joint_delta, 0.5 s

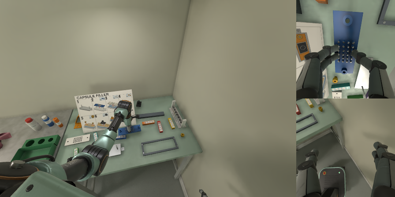R joints -55 5 139 -1 -41 96, 298 -247 162, 68 0 -73, 0 -100 0, 126, tips 0 -75 146, 12 74 147, -12 74 147. L joints 24 10 69 9 -93 29, 543 314 80, 0 0 -100, -85 -53 0, 28, tips 0 23 145, 12 -22 146, -12 -23 146. Torso joints 915. Base. Camera 132 27 823, 70 24 -68, 32 -95 0

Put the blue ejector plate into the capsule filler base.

R501501499500499501500i500500500m500500500 L375675655680466500485t500478491i500518494m500518494 B500500500
